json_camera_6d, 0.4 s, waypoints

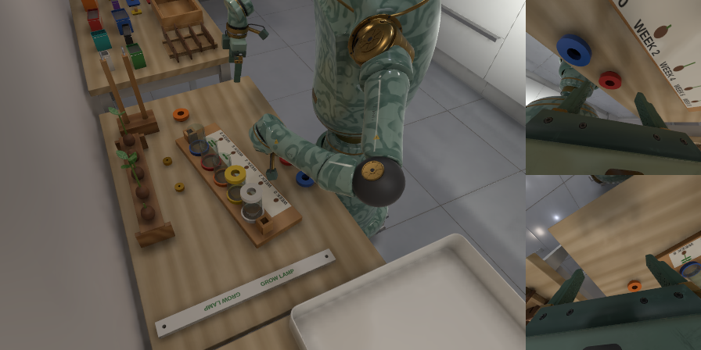R -96 -359 1205, -12 67 73, 20 74 -65, 110. L 55 -60 1033, 20 17 96, -93 -26 24, 80. Base. Camera 821, -1 -65 -76
{"right": {"position": [-0.096, -0.359, 1.205], "rotation": [0.973, -0.064, 0.224, 0.197, 0.738, -0.646], "gripper": 0.110}, "left": {"position": [0.055, -0.060, 1.033], "rotation": [-0.293, 0.950, -0.110, -0.935, -0.260, 0.241], "gripper": 0.080}, "base": [0.000, 0.000, 0.000]}

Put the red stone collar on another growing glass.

{"right": {"position": [-0.096, -0.359, 1.205], "rotation": [0.973, -0.064, 0.224, 0.197, 0.738, -0.645], "gripper": 0.110}, "left": {"position": [0.077, -0.054, 1.102], "rotation": [-0.283, 0.957, -0.065, -0.935, -0.260, 0.242], "gripper": 0.080}, "base": [0.000, 0.000, 0.000]}
